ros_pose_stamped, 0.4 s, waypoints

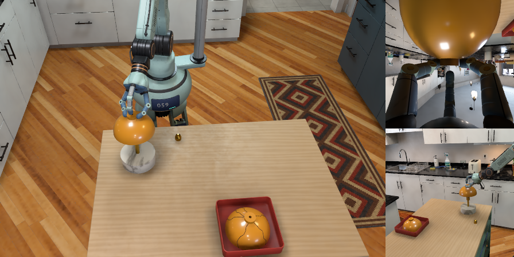R 464 -190 266, 77 -34 -53, 59 68 42, 27, tips 0 -27 146, 24 14 146, -8 5 140. Base. Camera 1434 -214 1115, -69 18 -70, 24 97 1
pose: {position: {x: 0.4645, y: -0.1899, z: 0.2664}, orientation: {x: 0.396, y: 0.781, z: 0.026, w: 0.482}}
gripper: {position: 0.0266}
thumb: {thumb_x: 0.0000, thumb_y: -0.0272, thumb_z: 0.1462}
index: {index_x: 0.0237, index_y: 0.0138, index_z: 0.1462}
middle: {middle_x: -0.0079, middle_y: 0.0050, middle_z: 0.1399}
base: {forward: 0.0000, left: 0.0000, turn_left: 0.000}

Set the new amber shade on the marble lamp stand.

pose: {position: {x: 0.4640, y: -0.1894, z: 0.2574}, orientation: {x: 0.396, y: 0.779, z: 0.027, w: 0.485}}
gripper: {position: 0.0109}
thumb: {thumb_x: 0.0000, thumb_y: -0.0148, thumb_z: 0.1414}
index: {index_x: 0.0110, index_y: -0.0006, index_z: 0.1390}
middle: {middle_x: -0.0078, middle_y: 0.0041, middle_z: 0.1397}
base: {forward: 0.0006, left: 0.0003, turn_left: 0.000}
